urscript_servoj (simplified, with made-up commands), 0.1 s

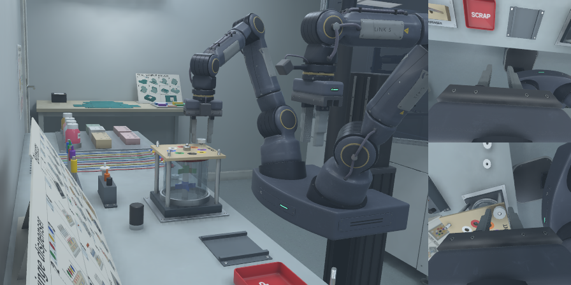R joints -8 14 18 111 -25 67 137, 371 -128 190, 0 0 -100, -99 16 0, 37. L joints -43 -15 -40 105 -29 88 5, 309 340 280, 0 0 -100, 0 -100 0, 34. Torso joints 525. Base. Camera 838 1057 432, -39 -90 -19, -92 39 5
right: servoj([-0.1401, 0.2518, 0.3096, 1.9332, -0.4286, 1.1643, 2.3861])
right: rq_move(170)
left: servoj([-0.7524, -0.2580, -0.7019, 1.8293, -0.5144, 1.5416, 0.0930])
left: rq_move(177)
set_torso([0.525])
set_base([0.000, 0.000, 0.0000])

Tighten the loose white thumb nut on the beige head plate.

right: servoj([-0.0946, 0.2572, 0.3624, 1.9335, -0.4435, 1.1687, 1.9287])
